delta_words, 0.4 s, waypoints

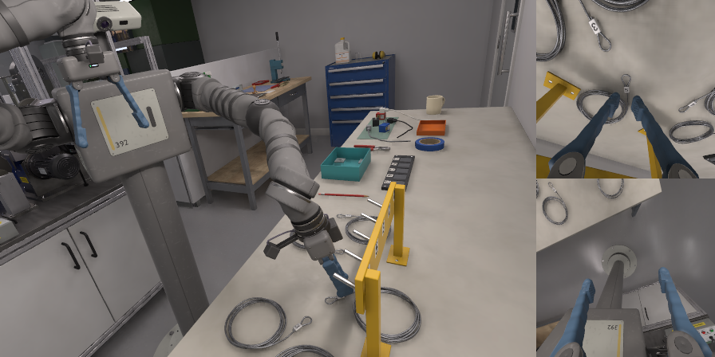R -367 130 657, 0 100 0, -66 0 -75, 124. L 81 489 496, 31 95 0, -2 0 100, 24. Camera 533, -6 41 91, 99 16 0

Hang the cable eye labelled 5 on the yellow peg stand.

R right 0 L down 33 near 1 ccw 1
